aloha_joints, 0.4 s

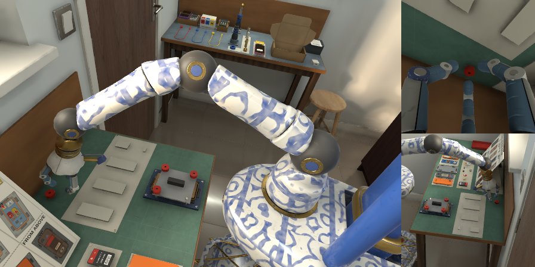R joints 3 64 36 68 -46 44 -57, 689 189 57, 26 9 -96, -15 99 5, 37, tips 0 -26 146, 23 13 146, -23 13 147. Torso joints 542. Base. Camera 213 526 737, 18 -72 -66, -93 -35 13
[0.045, 1.122, 0.635, 1.189, -0.795, 0.769, -0.988, 0.26, 0.000, -0.026, 0.146, 0.023, 0.013, 0.146, -0.023, 0.013, 0.147, 0.542, 0.000, 0.000, 0.000]

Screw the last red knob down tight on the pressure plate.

[-0.037, 1.314, 0.734, 0.846, -0.852, 0.959, -1.603, 0.26, 0.000, -0.026, 0.147, 0.023, 0.013, 0.146, -0.022, 0.013, 0.147, 0.542, 0.000, 0.000, 0.000]
